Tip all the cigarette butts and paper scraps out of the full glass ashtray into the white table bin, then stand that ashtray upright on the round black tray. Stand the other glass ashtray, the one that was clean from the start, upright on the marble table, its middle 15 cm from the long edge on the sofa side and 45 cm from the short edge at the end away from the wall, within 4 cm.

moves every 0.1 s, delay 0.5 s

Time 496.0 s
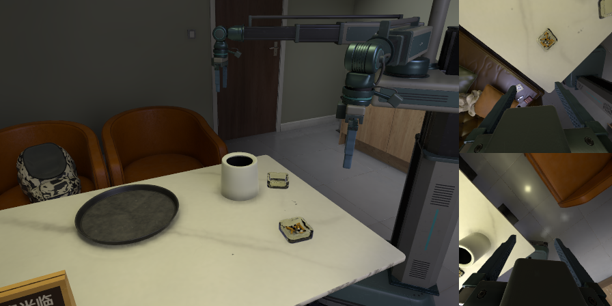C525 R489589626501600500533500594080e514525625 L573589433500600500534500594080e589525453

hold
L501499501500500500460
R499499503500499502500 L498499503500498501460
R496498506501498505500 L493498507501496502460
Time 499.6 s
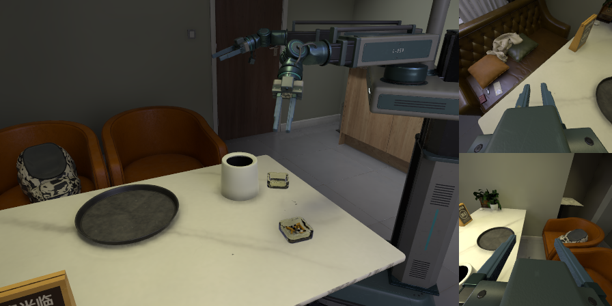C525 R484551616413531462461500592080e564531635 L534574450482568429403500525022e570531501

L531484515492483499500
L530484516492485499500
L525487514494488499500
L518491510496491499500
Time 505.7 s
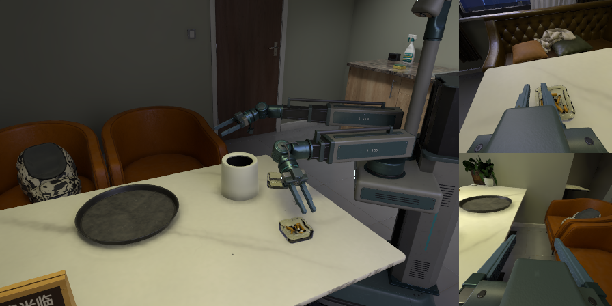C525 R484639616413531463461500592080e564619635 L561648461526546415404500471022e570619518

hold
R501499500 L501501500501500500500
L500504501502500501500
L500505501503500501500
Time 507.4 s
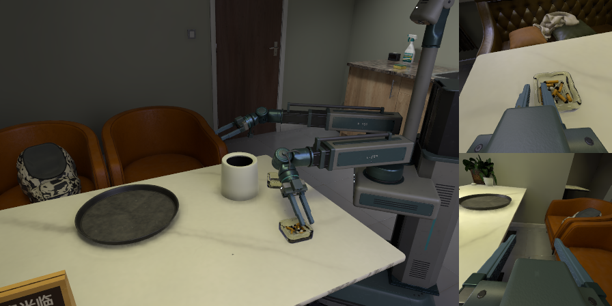C525 R484643616412530462461500592080e564624635 L561659462525556421404500470022e571624516

hold
hold
hold
hold
hold
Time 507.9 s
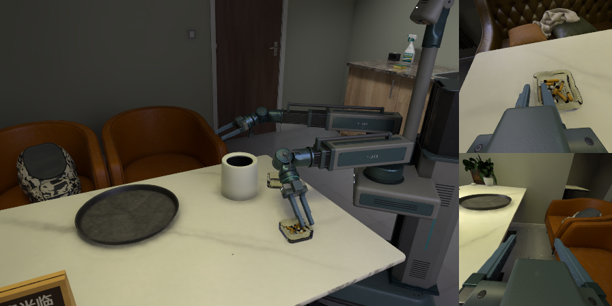C525 R485643616412530462461500592080e564624635 L561660462524558422404500470022e571624515

hold
hold
hold
hold
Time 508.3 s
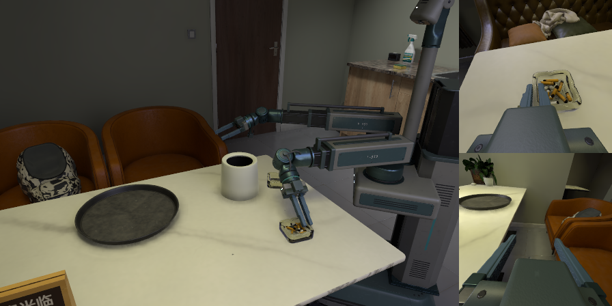C525 R485643616412530462461500592080e564624635 L561660462524558422404500470011e571624515

R501497500 L501497500
R501491500e500492500 L501491500e498492499
R501483500e500484500 L501483500e498484499
R501476500e500480500 L501475500e498480500
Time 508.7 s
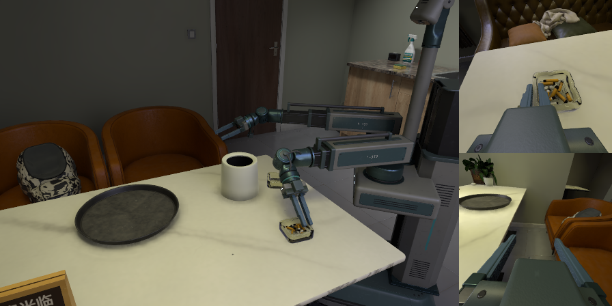C525 R485643616412530462461500592080e564624635 L561660462524558422404499470011e571624515

R501471500e501478500 L500470501e498478502
R501471500e501478500 L500470501e498478502
R501473501e501478500 L501472500e499478501
R501474501e500478500 L502474500e500478500
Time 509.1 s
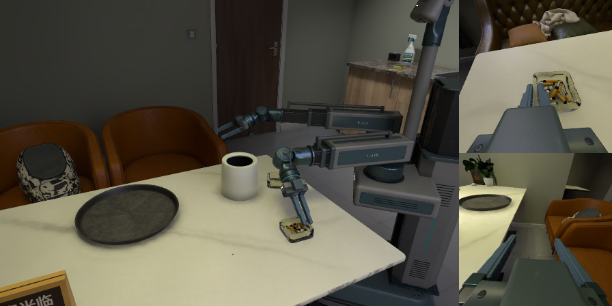C525 R484641616412530462461500592080e564623635 L561658462524558422404500471011e571623515

R501476500e500479500 L501475500e500479500
R501482500e499479500 L501480500e500479499
R501490500e499488500 L501489501e500488498
hold
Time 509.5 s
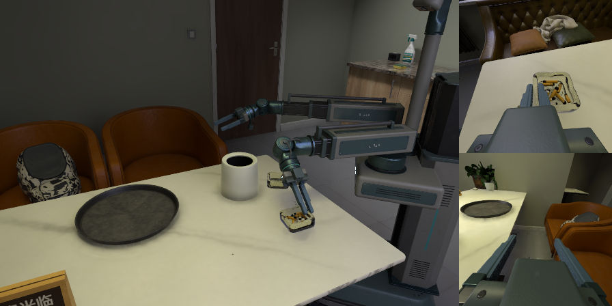C525 R484630616412529462461500592080e564613635 L561647462524557421404500471010e571613515

hold
hold
hold
hold
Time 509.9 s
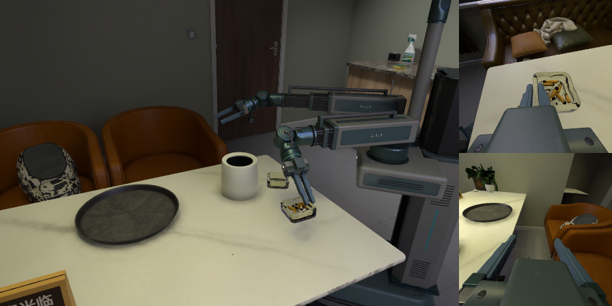C525 R484622616412531463461500592080e564603635 L561639462524558422404500470010e571603515

L499495501498501500500
L495491502496502500500
L490486506493505499500
L486482509491508498500
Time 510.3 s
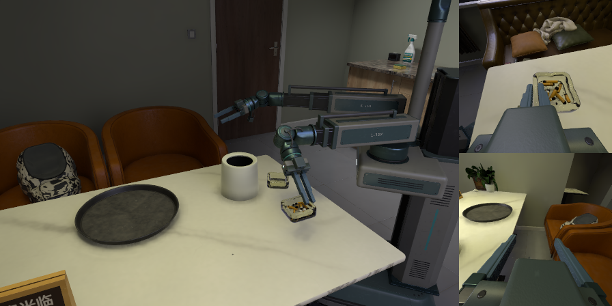C525 R484622616412531462461500592080e564602635 L561639462524558422404500470010e571602515

L481478514489510498500
L477475518488511499500
L475474522488512499500
L474475526488513499500
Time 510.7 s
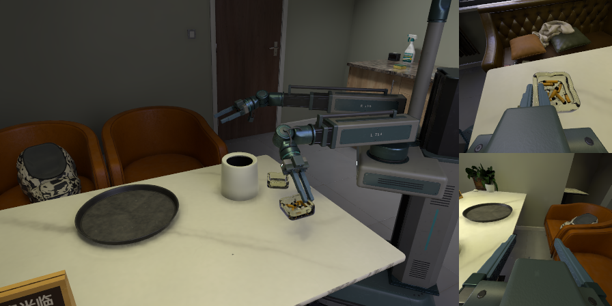C525 R484622616412531462461500592080e564602635 L559637463523555419404500473010e570602516

L474476530489513500500
L474478533490513501500
L475480536491513500500
L477482538492514499500
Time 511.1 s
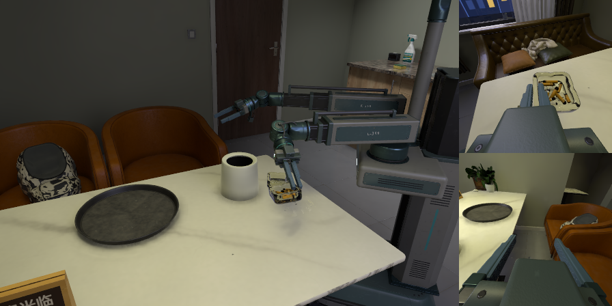C525 R484622616412531463461500592080e564602635 L549628469510540409401500488010e569602525

L480485539493514497500
L483488538494513495500
L485491537494512493500
L486493535494512491500
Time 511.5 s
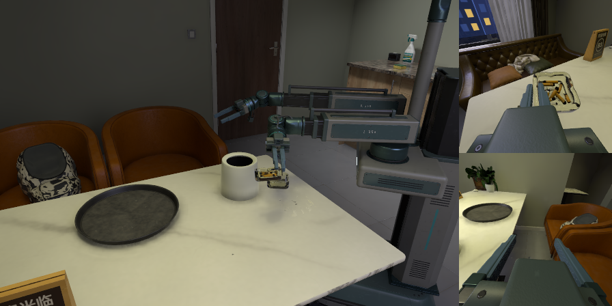C525 R484622616412531463461500592080e564602635 L537619483492526404400500509010e568602538

L489495532495511491500
R502498500 L493496527496509492500
L496497519497507495500
L497498512498504497500
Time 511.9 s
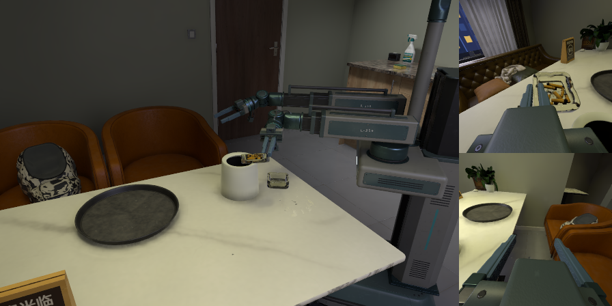C525 R484622616412531463461500592080e564602635 L528614501473517405405508529010e570602551

L499498506499502499500
hold
hold
hold
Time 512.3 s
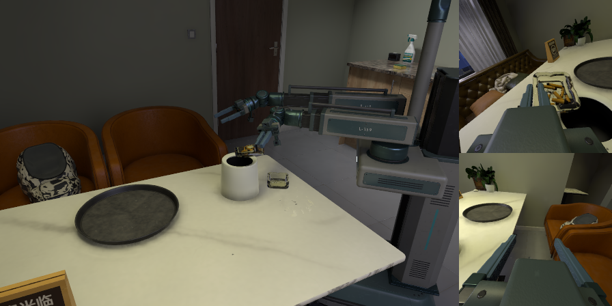C525 R485622616412530462461500592080e564602635 L524613514461516409412523542010e572602560

hold
L501497500498500499500
L500495500496501496500
L499493501493502492500
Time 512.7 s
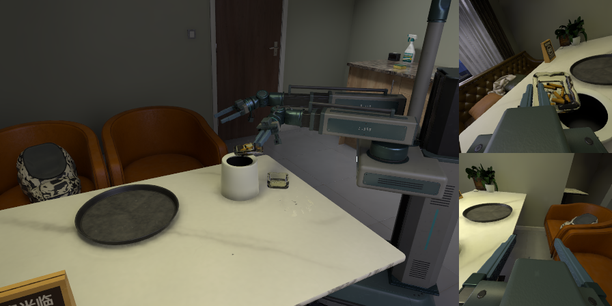C525 R485622616412530462461500592080e564602635 L523613516459516410414526544010e573602562

L499491502491502489500
L498491502490502487500
L497492503490503486500
L496492503490503486500
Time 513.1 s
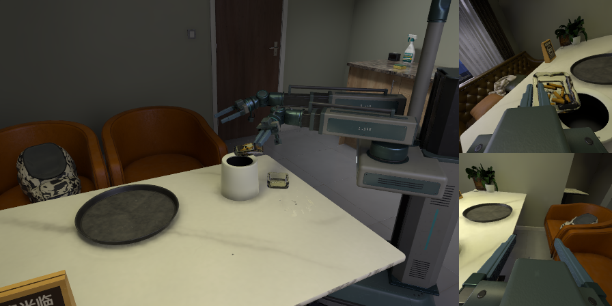C525 R485622616412530462461500592080e564602635 L523612516459515410415528544010e573602562

L496492503490502485500
L495494504490502485500
L495494504490502485500
L494495503491501485500
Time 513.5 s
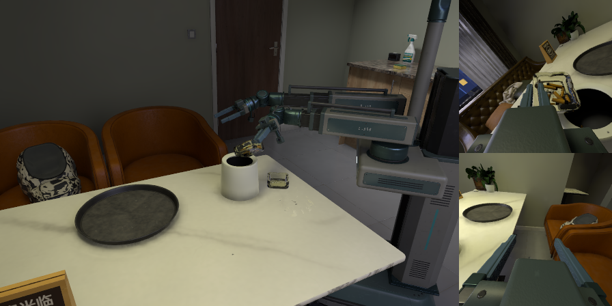C525 R485622616412530462461500592080e564602635 L522610517458511410423549542010e572602563

L493496503491501485500
L493496503492501485500
L494497503492501486500
L494498503493501487500
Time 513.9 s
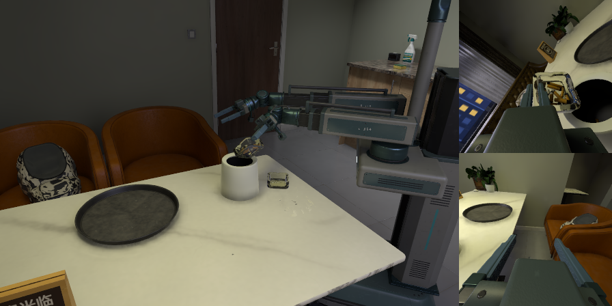C525 R485622616412530462461500592080e564602635 L519608519457508410439571535010e570602564

L493499503494501487500
L493500503494501487500
L493500503495501488500
L493500503495501488500
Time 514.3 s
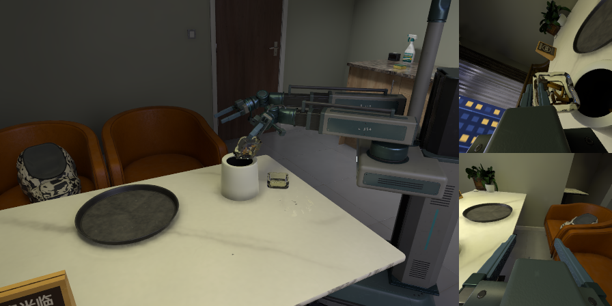C525 R485622616412530462461500592080e564602635 L516607520457507410459587526010e567602566

L493500503494501487500
L493499503494501487500
L493499504494502487500
L493498504494502487500
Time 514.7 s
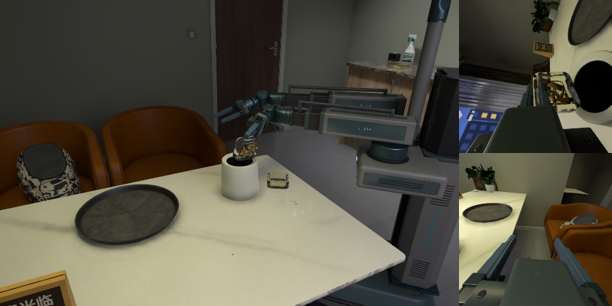C525 R485622616412530462461500592080e564602635 L513608521457508410478596519010e563602567

L494497504493501488500
L494497504493501488500
L494498504494502488500
L494499504494502487500
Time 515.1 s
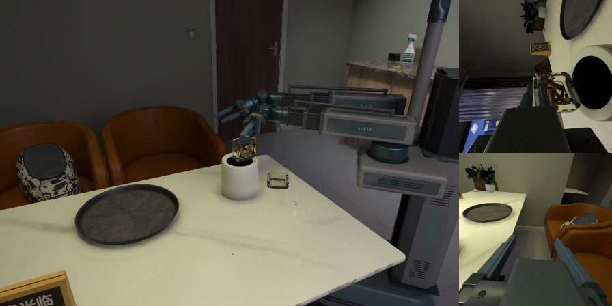C525 R485622616412530462461500592080e564602635 L509609523458509410498599511010e559602569

L494499505494502487500
L494498505494502487500
L494498505493502487500
L495498505493502486500
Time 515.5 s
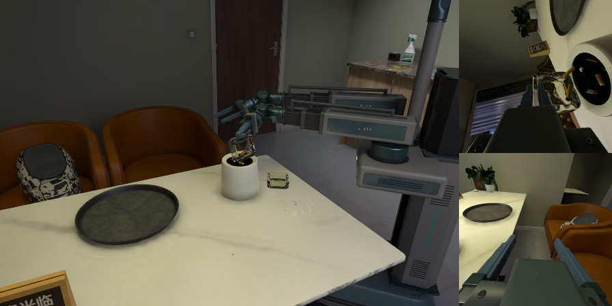C525 R485622616412530462461500592080e564602635 L506609525457509410518598502010e556602570

L495498505492502485500
L495498505492502484500
L494498505492502484500
L495497506492502485500
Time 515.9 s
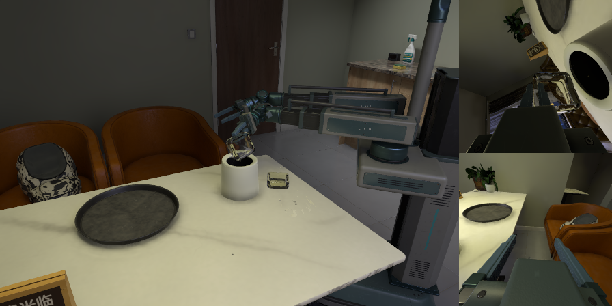C525 R485622616412530462461500592080e564602635 L502609527456510411537593492010e553602572

L497497505492502486500
L499497504494502489500
L499497502496501493500
L500497501
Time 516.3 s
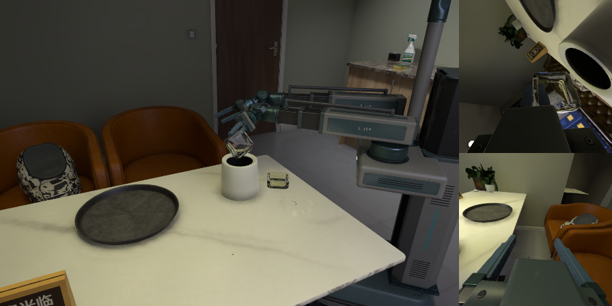C525 R485622616412530462461500592080e564602635 L500609529456510411557580481010e551602574

L501498500499500499500
hold
hold
hold
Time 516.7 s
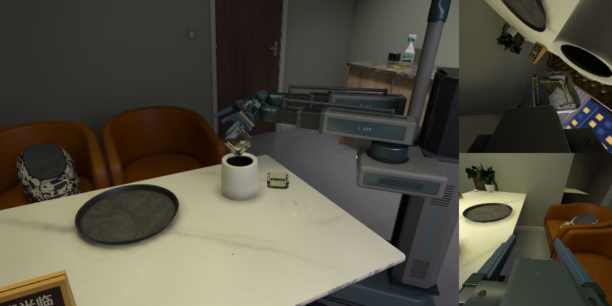C525 R485622616412530462461500592080e564602635 L498609531455510411570566472010e549602576

L501497500
hold
hold
L501497500
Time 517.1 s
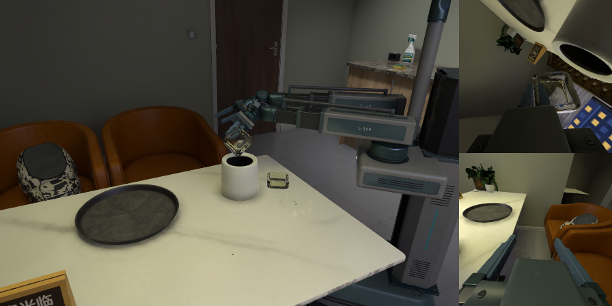C525 R485622616412530462461500592080e564602635 L498609531456510411571564472010e549602576

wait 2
L495497499500501502500
L487496498501503505500
L477497496504505509500
L468498495506506512500
L463498494508507513500
L462499494509507513500
L463499494510507513500
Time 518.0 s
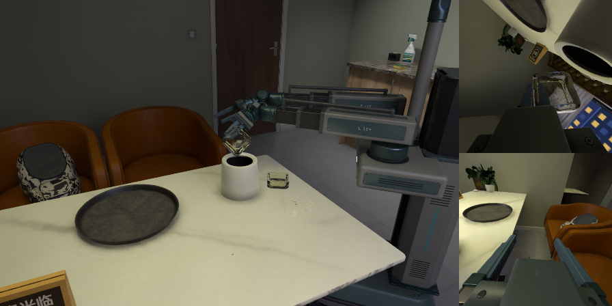C525 R485622616412530462461500592080e564602635 L496609531454510412569566471010e548602576

L463499493510507513500
L464500493511507512500
L465501493512508512500
L466501493512507511500
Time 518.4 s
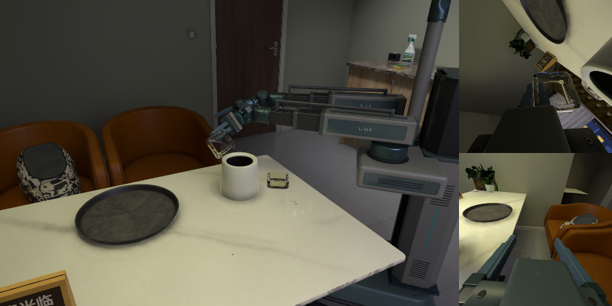C525 R485622616412530462461500592080e564602635 L481609529444510418553580474010e541602571

L467501493513507511500
L467502493514507510500
L468502492514507509500
L469502492514506509500
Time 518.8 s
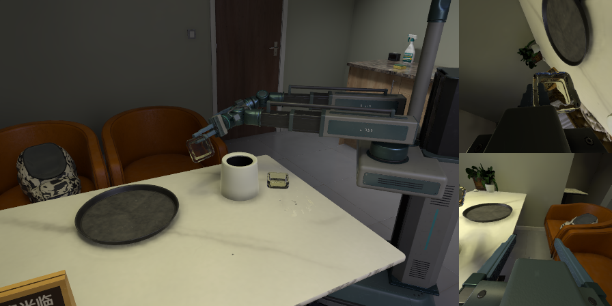C525 R485622616412530462461500592080e564602635 L464610526434512426534593484010e531602565

L470502492515506508500
L471503492515506508500
L473503491516506507500
L474504490516506506500
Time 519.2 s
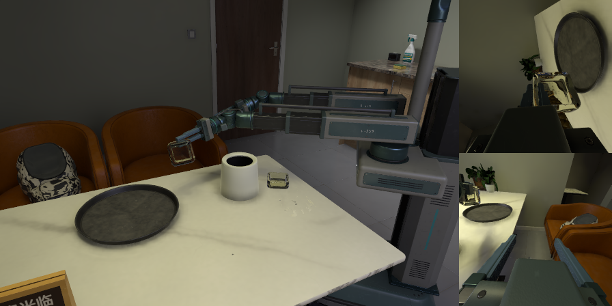C525 R485622616412530462461500592080e564602635 L449612522424515437518598502010e523602557

L475504490516506505500
L476505490516505504500
L477505490517505504500
L479505490517505503500
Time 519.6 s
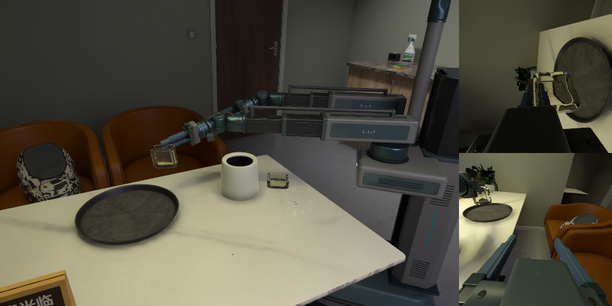C525 R485622616412530462461500592080e564602635 L435615519416519448507597524010e514602548

L481505488517505502500
L482506488518505501500
L483506488518504500500
L486506488517503500500
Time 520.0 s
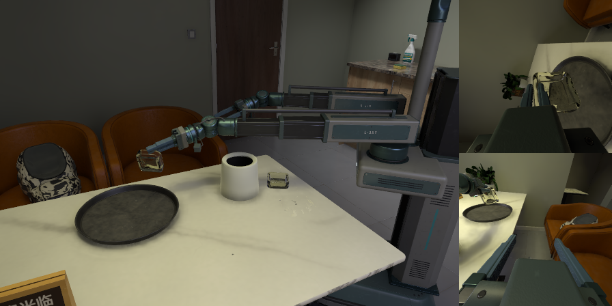C525 R485622616412530462461500592080e564602635 L423618514411524461503588548010e505602538

L488506487517503499500
L489507486517503498500
L490507486517503497500
L492507485517503496500
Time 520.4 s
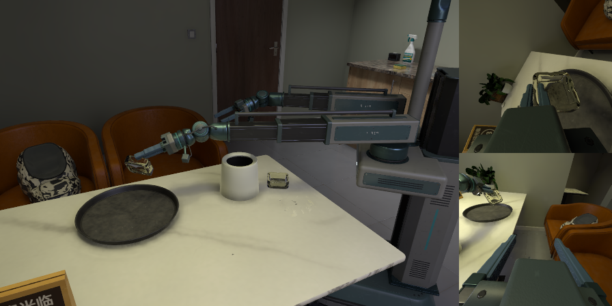C525 R484622616412530462461500592080e564602635 L414622509408530476505572569010e498602526

L494507483518502496500
L496508482518502495500
L498509481518502493500
L500509479518501492500
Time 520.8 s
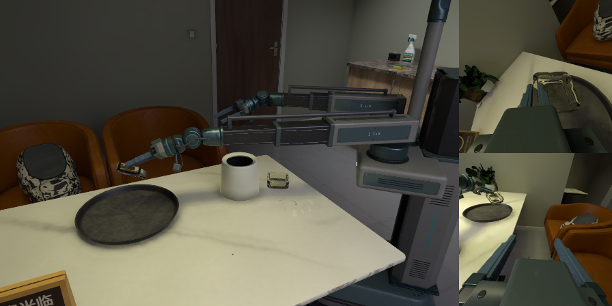C525 R484622616412530462461500592080e564602635 L408626503408537488510552585010e492602514

L502509478517500492500
L504509477515500491500
L506509478513500491500
L506506483510500492500
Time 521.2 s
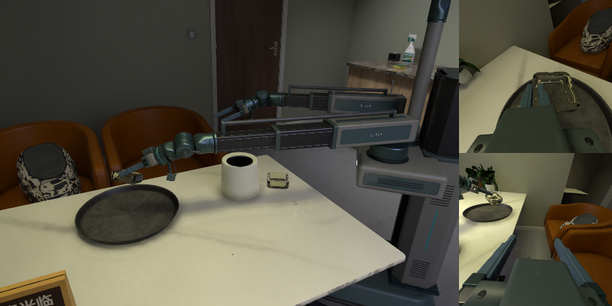C525 R484622616412530462461500592080e564602635 L405631495411545503516527595010e487602499

L505502489507499495500
L504499495
L502497499501500499500
hold
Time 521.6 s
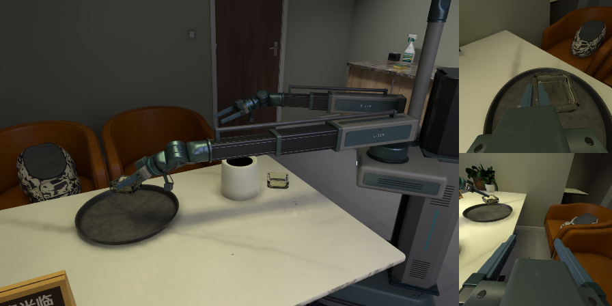C525 R484622616412530462461500592080e564602635 L405637485417554516519501598010e483602483

L501496500501500500500
hold
L502497501
R501503501e499505500 L502501501e500505500
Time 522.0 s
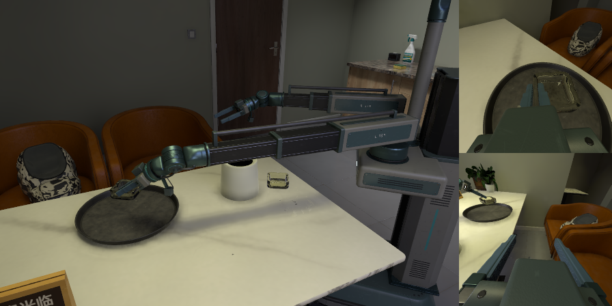C525 R484622616412530463461500592080e564602635 L407639480421557520518491598010e481602475

R501511501e499512500 L501508501e500512500
R501519501e499519500 L501517501e499519500
R501524500e499522500 L501522501e498522500
R501526500e499522500 L502524501e498522500
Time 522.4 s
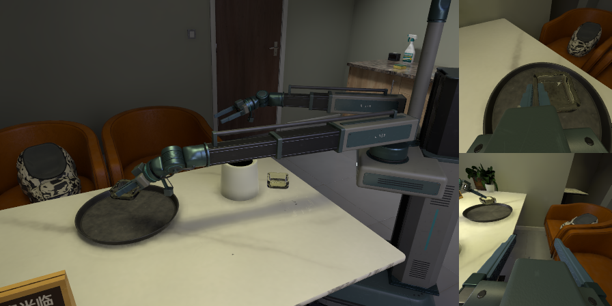C525 R484622616412530462461500592080e564602635 L406639480421557520518491598010e481602475

R502524501e499522500 L502523500501500501500e498522500
R502523501e500521500 L501521500e499521500
R501521501e500521500 L501519500e500521499
R501516500e500521500 L501515501e502521499
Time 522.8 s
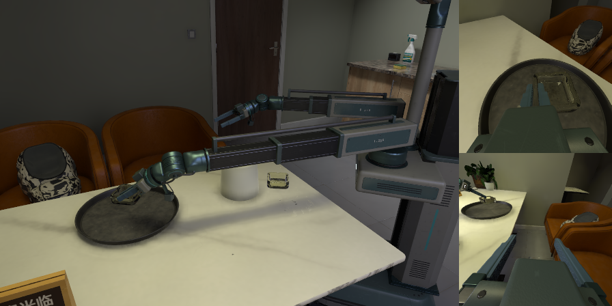C525 R484628616413531463461500592080e564607635 L407645480421558520518491598010e481607475

R501508500e501513500 L502507501e502513500
L502499500
hold
hold
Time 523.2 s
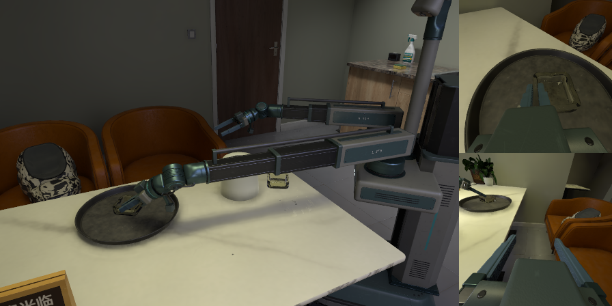C525 R484639616413532463461500592080e564617635 L406656480422559520518491598010e480617475

hold
L501497500501500500500
hold
hold
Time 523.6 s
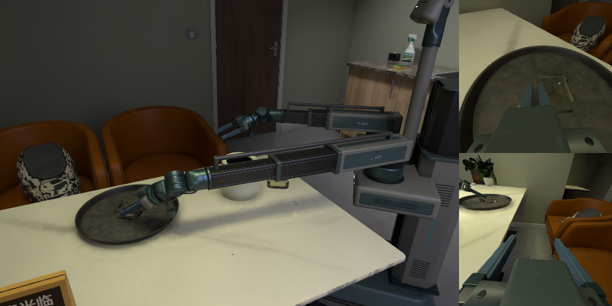C525 R484643616412530463461500592080e564623635 L407659480420556520518491598010e481623475

hold
L501498500499500500518
hold
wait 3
L501497501
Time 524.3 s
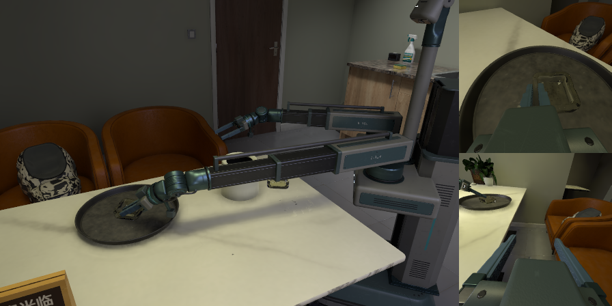C525 R484643616412530462461500592080e564623635 L407659480420556521518490598010e481623475

hold
hold
hold
R503499494500498500460 L501494501501500502500
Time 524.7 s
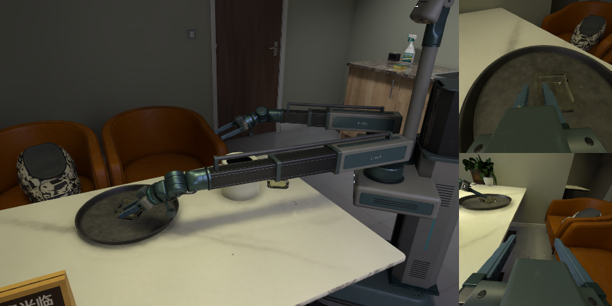C525 R484643616412531462461500592080e564623635 L407659480420557520518491598028e481623475

R506500484500495499460 L501489501501500504500
R510501471500491499460 L502483496502500508500
R514502461501488499460 L504478489502500510500
R518503455502486498467 L509481476502500509500
R520504453501485498500 L514486463501499506500
R522503453501484498500 L517490456499499504500
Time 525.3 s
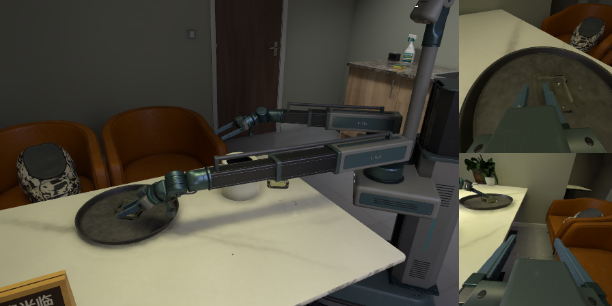C525 R485643614413531461459500591080e564623635 L407658480419555521518490598028e482623475

R524503454502484498500 L519493453499499503500
R527504455502484498500 L520494451499499502500
R528504457502484498500 L522495451499499502500
R530504458502483498500 L523494453499499502500
